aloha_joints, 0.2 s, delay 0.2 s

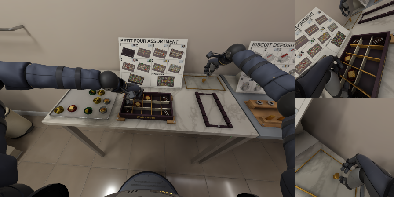R joints 84 42 -78 54 72 -57 16, 741 -378 76, 1 0 -100, 100 -3 1, 14, tips 15 32 124, 24 62 125, 7 61 125, -10 40 66, -21 39 59. L joints 105 43 -115 116 64 -44 50, 509 86 49, 0 0 -100, -80 60 0, 29, tips 16 -16 107, 17 -77 108, 6 -44 71, -10 -40 62, -22 -40 57. Torso joints 629. Base. Head 2 48. Camera 129 2 489, 67 3 -74, 4 -100 0
[1.828, 0.744, -2.000, 2.033, 1.125, -0.767, 0.870, 0.31, 0.016, -0.016, 0.107, 0.017, -0.077, 0.108, 0.006, -0.044, 0.071, -0.010, -0.040, 0.062, -0.022, -0.040, 0.057, 1.461, 0.732, -1.363, 0.945, 1.261, -0.998, 0.274, 0.15, 0.015, 0.032, 0.124, 0.024, 0.062, 0.125, 0.007, 0.061, 0.125, -0.010, 0.040, 0.066, -0.021, 0.039, 0.059, 0.629, 0.000, 0.000, 0.000, 0.039, 0.837]

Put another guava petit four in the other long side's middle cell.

[1.865, 0.899, -2.039, 1.947, 1.212, -0.755, 0.756, 0.30, 0.016, -0.016, 0.107, 0.017, -0.077, 0.108, 0.006, -0.044, 0.073, -0.010, -0.041, 0.065, -0.021, -0.040, 0.059, 1.459, 0.733, -1.363, 0.945, 1.261, -0.997, 0.274, 0.15, 0.015, 0.032, 0.124, 0.024, 0.062, 0.126, 0.007, 0.061, 0.125, -0.010, 0.040, 0.066, -0.021, 0.039, 0.059, 0.630, 0.000, 0.000, 0.000, 0.039, 0.837]
